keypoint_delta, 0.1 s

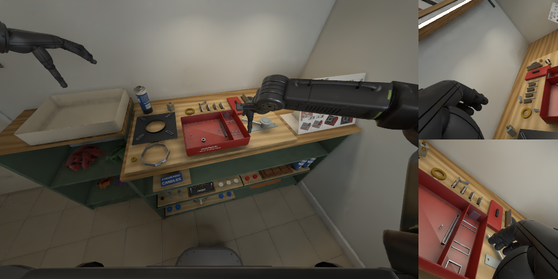R 150 359 419, 0 100 0, 0 0 100, 81, tips 13 -10 103, 18 89 104, 3 90 105, -11 90 102, -24 88 86. L -358 159 393, 17 95 26, -50 31 -81, 81, tips 13 10 103, 18 -89 104, 3 -90 105, -11 -90 102, -24 -88 86. Base. Head 0 48. Camera 599, 0 74 67, 100 0 0

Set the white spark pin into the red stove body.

R502502503500499500500500500 L503500503498501500499501500 B535476518
